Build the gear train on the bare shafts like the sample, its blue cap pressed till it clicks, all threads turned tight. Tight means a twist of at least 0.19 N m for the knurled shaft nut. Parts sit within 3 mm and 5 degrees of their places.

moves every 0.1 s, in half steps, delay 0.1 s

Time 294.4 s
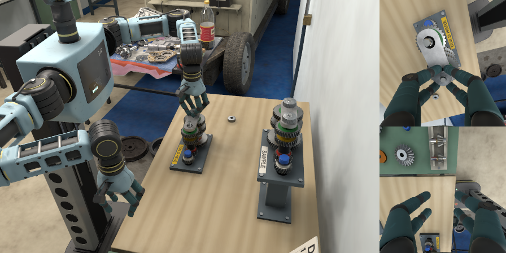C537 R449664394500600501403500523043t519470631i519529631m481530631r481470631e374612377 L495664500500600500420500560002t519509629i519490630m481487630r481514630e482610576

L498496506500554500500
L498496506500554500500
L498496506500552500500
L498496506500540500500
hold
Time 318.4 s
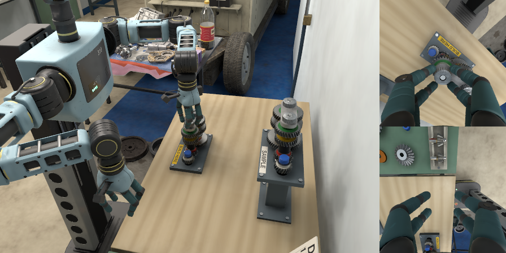C537 R448664394500600500403500523043t519470631i519529631m481530631r481470631e374612377 L491663483500600500452500588025t519521631i519479631m481481631r481518630e484611560

L499500502500356500500t500499500i500501500
L500500503500354500500t500499500r500499500
L498498503500352500500
L498498503500352500500
L498498503500352500500
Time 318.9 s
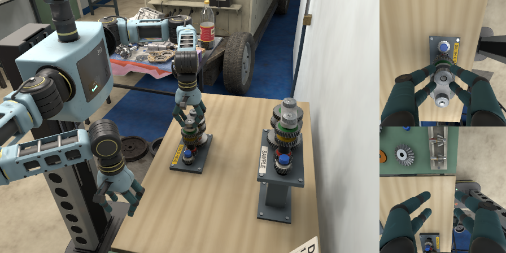C537 R448664394500600500403500523043t519470631i519529631m481530631r481470631e374612377 L492663483500600500400500509024t519520631i519480631m481480631r481520631e484610560

L498500503500352500500
L499500502500352500500
L499500502500352500500
L499498502500352500500
L498498503501352498500e498492499
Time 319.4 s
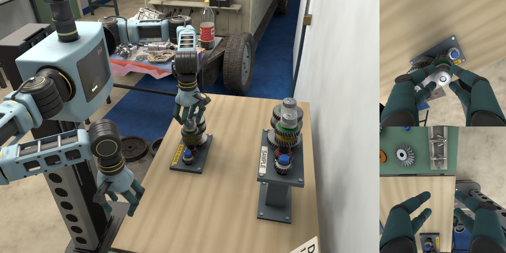C537 R448664394500600500403500523043t519470631i519529631m481530631r481470631e374612377 L492663483500600500439500421024t519520631i519480631m481480631r481520631e484611559

L498498503501352498500
L498498503501352498500
L498500503500352500500
L498500503500352500500
L498500503500350500500
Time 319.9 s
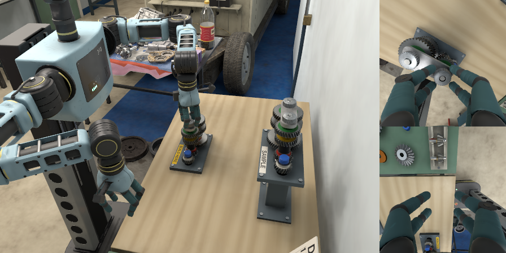C537 R448664394500600500403500523043t519470631i519529631m481530631r481470631e374611377 L492663483500600500535500406024t519520631i519480631m481480631r481520631e484610559

L499500502500350500500
L499498502500352500500
L499498502500352500500
L498498503500352500500
L498500503500352500500
